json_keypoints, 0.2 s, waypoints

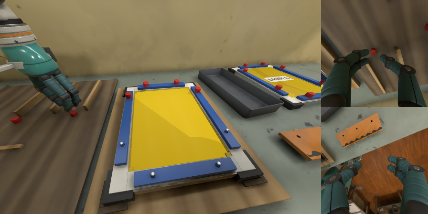R 334 -428 204, 0 0 -100, 1 -100 0, 60, tips 0 -39 145, 12 38 146, -12 38 146. L 365 328 56, 0 -1 -100, 12 99 -1, 25, tips 0 21 145, 12 -20 147, -12 -21 147. Base. Head 12 41. Camera 191 17 246, 74 15 -66, 20 -98 0
{"right": {"points": [334.5, -427.6, 323.9, 334.1, -388.2, 203.8, 334.6, -467.7, 204.0], "thumb": [0.0, -38.6, 145.2], "index": [11.5, 38.0, 146.5], "middle": [-11.5, 38.1, 146.4]}, "left": {"points": [365.0, 329.1, 175.7, 368.2, 349.7, 55.4, 362.7, 305.5, 55.9], "thumb": [0.0, 21.1, 145.3], "index": [11.5, -20.4, 146.7], "middle": [-11.5, -20.7, 146.5]}, "base": [0.0, 0.0, 0.000], "head": [0.201, 0.722]}

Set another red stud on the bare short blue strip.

{"right": {"points": [334.7, -427.6, 323.2, 334.2, -388.0, 203.1, 334.6, -467.8, 203.3], "thumb": [0.0, -38.9, 145.2], "index": [11.5, 37.9, 146.8], "middle": [-11.5, 38.0, 146.7]}, "left": {"points": [365.0, 328.8, 172.7, 368.0, 349.6, 52.4, 362.5, 305.3, 52.9], "thumb": [0.0, 21.6, 145.6], "index": [11.5, -20.3, 146.7], "middle": [-11.5, -21.2, 146.4]}, "head": [0.201, 0.721]}
